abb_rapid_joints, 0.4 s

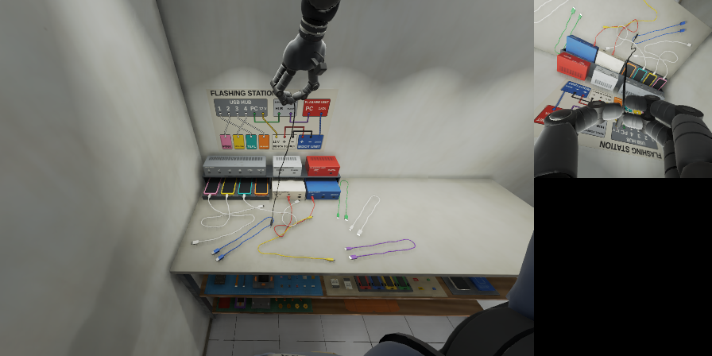R joints 141 42 -109 115 -77 21 62, 715 -186 581, 37 8 -93, -21 98 1, 1, tips 0 -12 158, 15 12 157, -15 11 160. Torso joints 753. Base. Camera 139 -19 759, 76 -11 -65, -15 -99 0
MoveAbsJ [140.5,41.6,-109.0,115.4,-76.8,20.8,62.1], vmax, fine, tool0;
g_MoveTo 0.8;
Set_thumb [0.0,-12.2,158.4];
Set_index [15.2,11.6,157.3];
Set_middle [-15.2,10.6,160.2];
Set_torso [753.3];
Set_base [0.0,0.0,0.0];

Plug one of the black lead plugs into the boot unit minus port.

MoveAbsJ [148.6,39.1,-113.9,111.9,-77.2,23.1,66.5], vmax, fine, tool0;
g_MoveTo 0.0;
Set_thumb [0.0,-4.9,153.0];
Set_index [15.2,11.0,156.8];
Set_middle [-15.2,0.8,155.2];
